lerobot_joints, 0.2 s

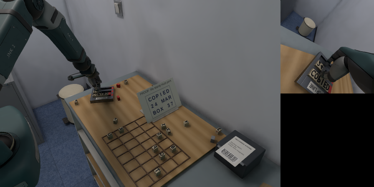R joints -43 53 98 -5 -20, 501 411 52, 13 -16 -98, 52 85 -7, 11, tips 15 28 123, 15 65 126, 7 44 72. Torso joints 717. Base. Camera 207 -482 655, 43 69 -58, 82 -57 -6
{"j1.pos": -42.7, "j2.pos": 52.6, "j3.pos": 97.5, "j4.pos": -4.7, "j5.pos": -19.7, "grip.pos": 12, "thumb_x.pos": 15.3, "thumb_y.pos": 27.7, "thumb_z.pos": 123.4, "index_x.pos": 15.4, "index_y.pos": 64.8, "index_z.pos": 125.6, "middle_x.pos": 6.7, "middle_y.pos": 43.7, "middle_z.pos": 72.0, "t1.pos": 716.5, "forward.pos": 0.0, "left.pos": 0.0, "turn_left.pos": 0.0}

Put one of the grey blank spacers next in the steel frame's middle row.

{"j1.pos": -42.7, "j2.pos": 52.6, "j3.pos": 97.6, "j4.pos": -4.7, "j5.pos": -19.7, "grip.pos": 16, "thumb_x.pos": 15.3, "thumb_y.pos": 23.1, "thumb_z.pos": 124.4, "index_x.pos": 15.3, "index_y.pos": 65.0, "index_z.pos": 125.6, "middle_x.pos": 6.6, "middle_y.pos": 43.6, "middle_z.pos": 71.8, "t1.pos": 716.5, "forward.pos": 0.0, "left.pos": 0.0, "turn_left.pos": 0.0}
